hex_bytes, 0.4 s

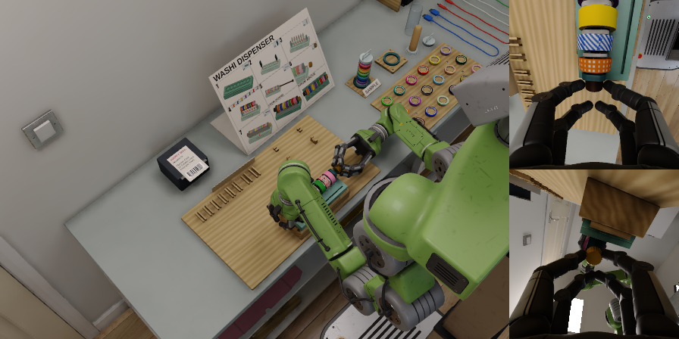R 193 1347 859, -73 0 -69, 65 34 -68, 19, tips 19 -17 146, 18 18 146, -18 7 146, -18 -4 146. L 19 1359 700, -9 99 10, 68 14 -72, 26, tips 18 20 146, 18 -21 146, -18 -9 147, -18 9 147. Base. Camera 1462, -4 84 54, 100 5 0

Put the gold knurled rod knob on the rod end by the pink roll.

81080485D800800800F72800800800800800800800800800800800800800800800800800800F4880078E7DF80089A7CB80088D7B68007737B6800800800
